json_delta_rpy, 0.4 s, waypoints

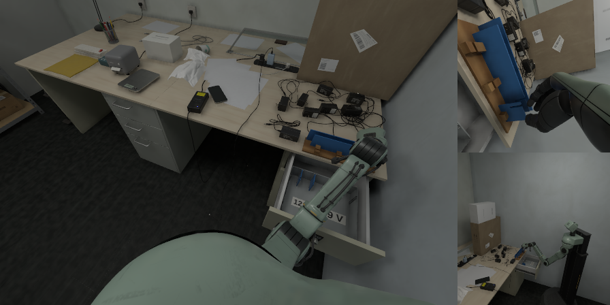R 368 -687 277, -18 -61 -77, 83 -52 22, 17, tips 19 38 149, 31 74 150, 8 74 150, -13 48 79. Base. Head -18 52. Camera 102 -24 858, 59 -19 -79, -31 -95 0

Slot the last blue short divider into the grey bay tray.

{"arm": {"position": {"x": 2.7, "y": -4.0, "z": -0.8}, "rotation": {"roll": -0.2, "pitch": 0.0, "yaw": 0.3}, "thumb": {"thumb_x": 0.0, "thumb_y": -0.3, "thumb_z": 0.1}, "index": {"index_x": 0.0, "index_y": 0.1, "index_z": 0.0}, "ring": {"ring_x": 0.0, "ring_y": 0.1, "ring_z": -0.6}}, "base": {"forward": -0.2, "left": 0.0, "turn_left": 0.0}}
